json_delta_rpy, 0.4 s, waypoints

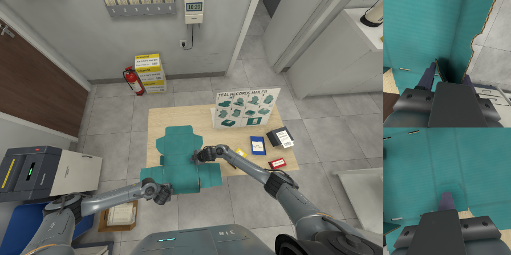R 327 -17 824, 1 50 -87, 100 -2 0, 0. L 147 148 837, 1 0 -100, -100 2 -1, 54. Base. Camera 215 -6 1746, 36 -3 -93, -9 -100 0

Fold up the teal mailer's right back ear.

{"right": {"position": {"x": -0.4, "y": 1.2, "z": -3.6}, "rotation": {"roll": 0.1, "pitch": 0.4, "yaw": -0.1}}, "left": {"position": {"x": 14.1, "y": -27.6, "z": -0.3}, "rotation": {"roll": -5.3, "pitch": 0.5, "yaw": 0.0}, "grip": 0.96}, "base": {"forward": 0.1, "left": 0.0, "turn_left": 0.0}}
